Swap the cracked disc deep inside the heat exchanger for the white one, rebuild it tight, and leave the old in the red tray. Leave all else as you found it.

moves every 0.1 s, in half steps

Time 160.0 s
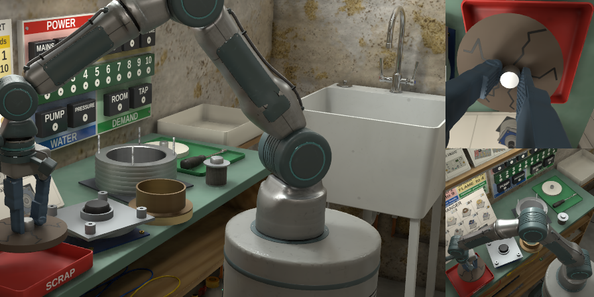C516 R413635577500600501432501427027e491523609

R487556455
R494562478
R500556496
R502544501
R502528501
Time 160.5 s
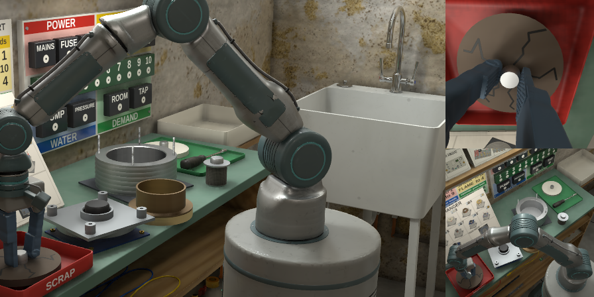C516 R412649572500600500432500427027e484530604

R502518501
hold
R502500501500500500517
hold
hold
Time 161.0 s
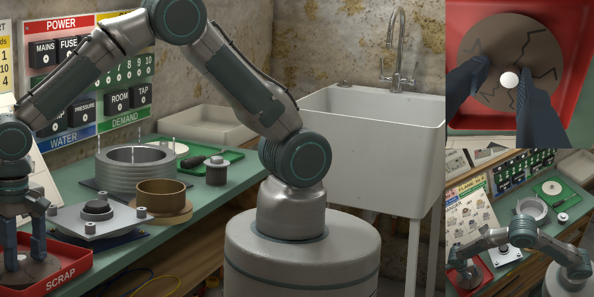C516 R412650572500600500432500427044e483531603

hold
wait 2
R500490500
R497476497
R496448498
R502428510
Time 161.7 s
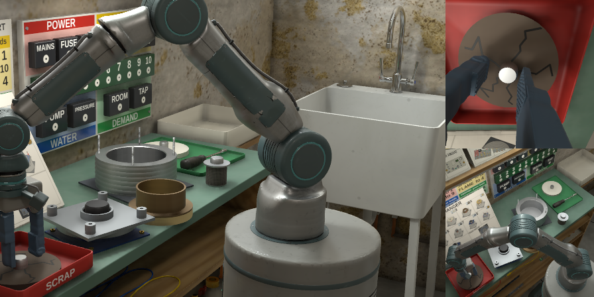C516 R411646571500600500432500427044e484530604

R513424545
R522438584
R528456611
R531468619
R532474621
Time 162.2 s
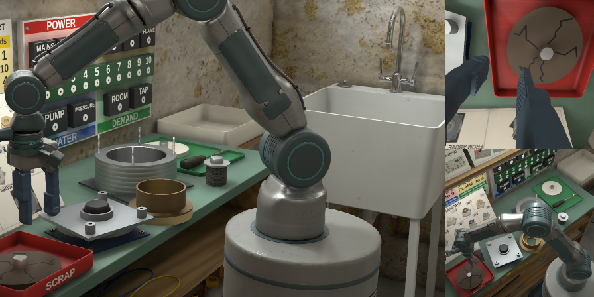C516 R416632591500600500432499427044e494519615

R531476623
R531476623
R532476621
R532474621
R531476623
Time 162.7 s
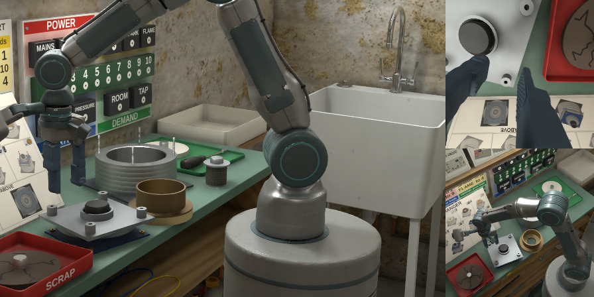C516 R423627621500600499432499427044e504512628

R531476623
R531476623
R531474623
R531476623
R531476623
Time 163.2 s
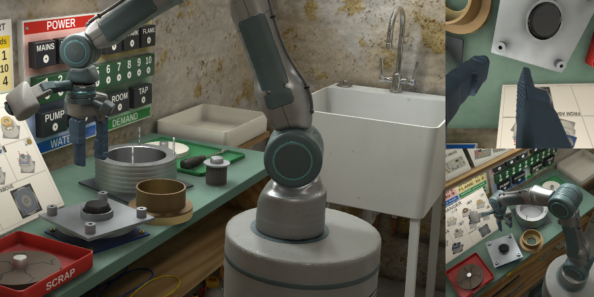C516 R431621652499600499432499427044e512509638

R531476623
R531476623
R531478623
R531484623
R531490623
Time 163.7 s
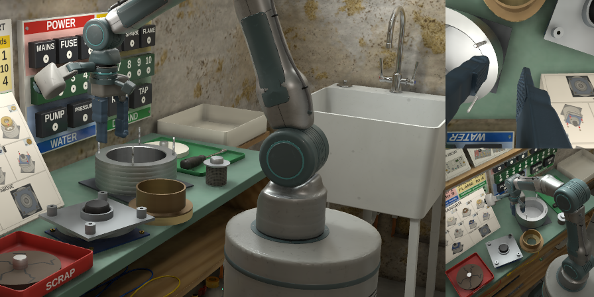C516 R438616682499600499432499427044e515509647

R530494625
R530496625
R533498624
R533500624
R531500623
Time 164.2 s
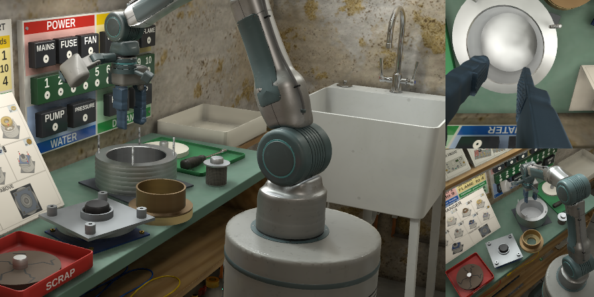C516 R445615713499600499432499427044e513513659

R531500623
R531500623
R531500623
R530502620
R531506619
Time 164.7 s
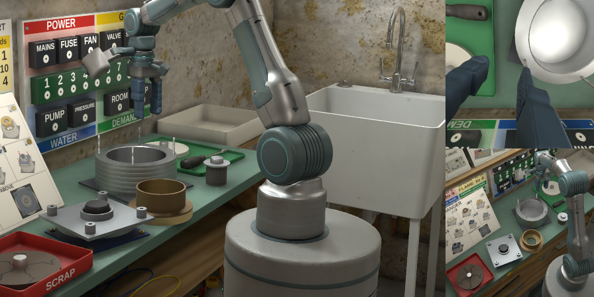C516 R453616744499600499432499427044e511520676

R530518616
R529534613
R526550608503500499500
R525560601
R523562591
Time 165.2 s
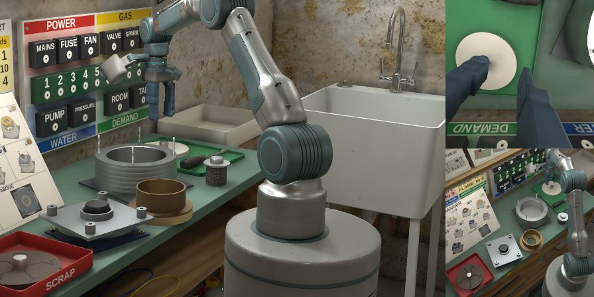C516 R459625772500600499432499427044e508536695

R521556577
R515540555
R509524535
R502508514
hold
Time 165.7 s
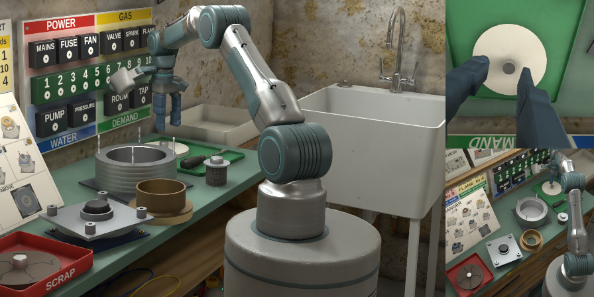C516 R463635786500600499432499427044e507547705

hold
hold
R497506503
R490518507
R491540505
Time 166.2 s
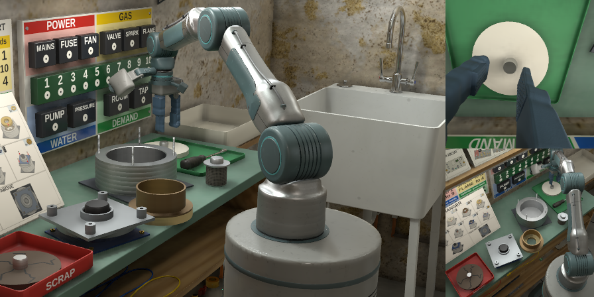C516 R462637787500600500432500427044e506549706

R495554502
R502554501
R504542502
R505528502
R505518502
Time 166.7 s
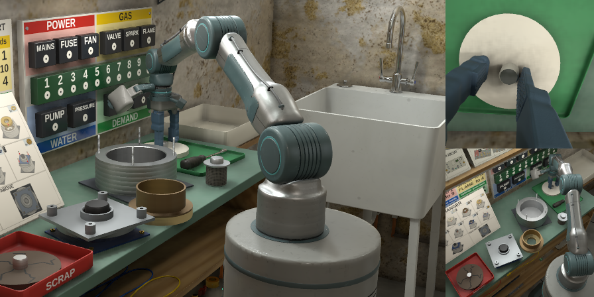C516 R461648788500600500432500427044e505554709

R504508500
R503502499
hold
R503498499500500500460
R503498499500500500460
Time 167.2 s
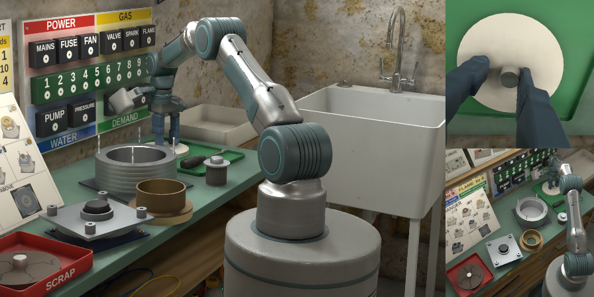C516 R462650788500600500432500427044e505555709

R503496499502500501460
R501496498502500501460
hold
hold
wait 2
R502486496
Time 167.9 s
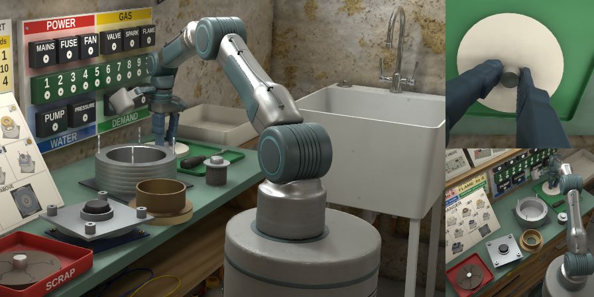C516 R462650788500600500432500427027e505554709

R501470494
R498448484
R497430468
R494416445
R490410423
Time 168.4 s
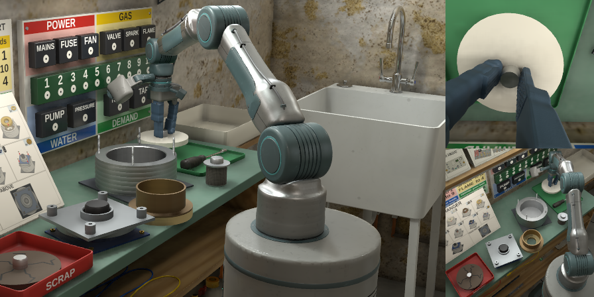C516 R461640785499600501432500427026e507545703

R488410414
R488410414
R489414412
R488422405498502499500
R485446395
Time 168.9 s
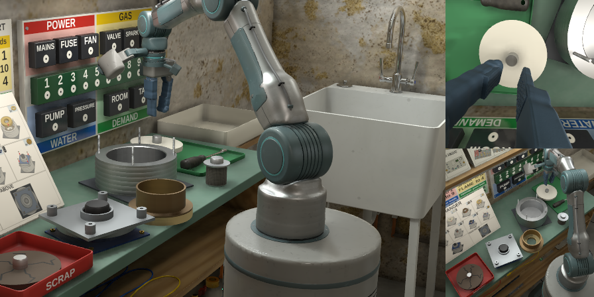C516 R458619764500600501432500427026e510526685

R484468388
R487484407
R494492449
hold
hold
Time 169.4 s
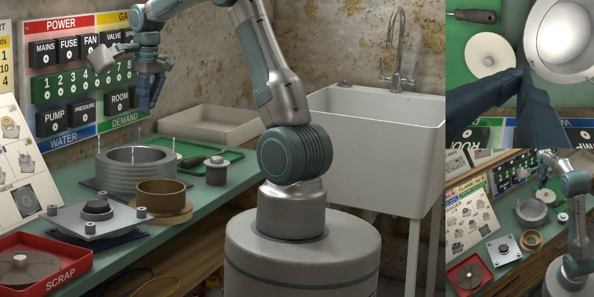C516 R455613744500600501431500427000e513519674

hold
hold
R504500506499500502540
R507502518497500503540
R512510542492500503540
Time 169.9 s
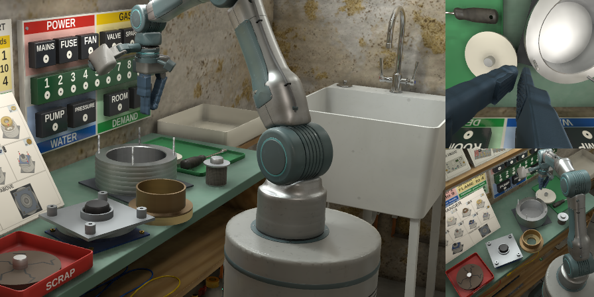C516 R456613745499600500431499427005e513520675

R515516559489498504528
R517536565489500504500
R518550558491500505500
R513564541
R509566524
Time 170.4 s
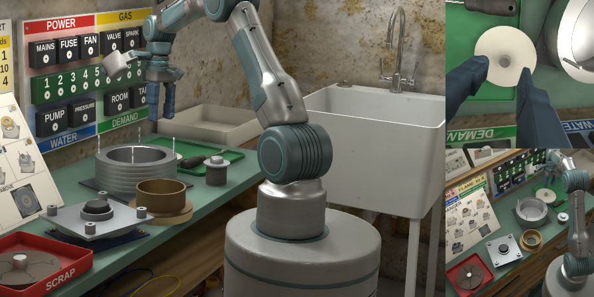C516 R459624760496599491432490427044e511530690

R503554508
R503534503
R502514501
R503502499
hold
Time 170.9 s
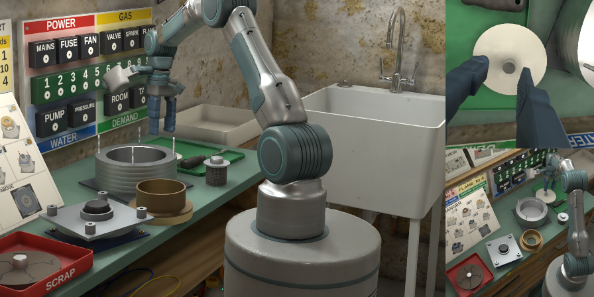C516 R460633762496600491432491427044e509533693

hold
hold
R496508500
R492522503
R490542502499500502500
R491554500
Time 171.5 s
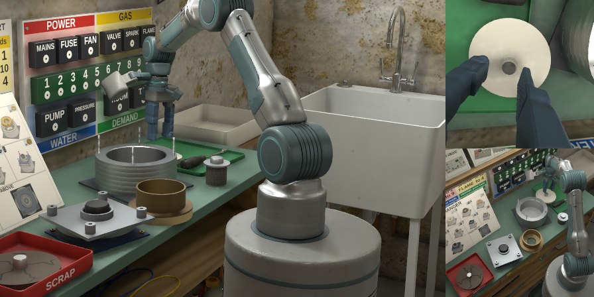C516 R458639763495599491432490427044e508535695

R496552498
R501544498
R504530500
R506520501
R504508500
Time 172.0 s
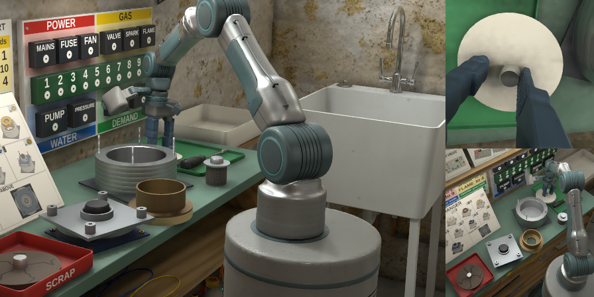C516 R458648763495599491432490427044e506539698

hold
hold
R501496498500500500460
R501496498500500500460
R501498498500500500460
R501498498500500500462
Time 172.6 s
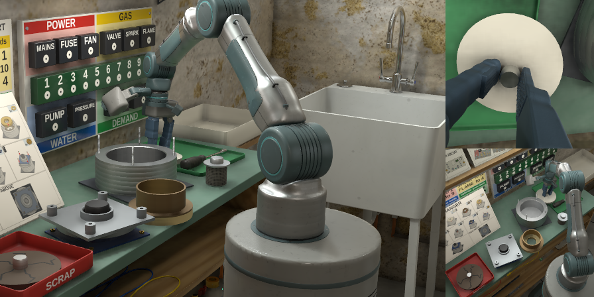C516 R458648763495599491432490427027e506539698

hold
hold
hold
hold
R501486498503500499500
R501470498505500498500
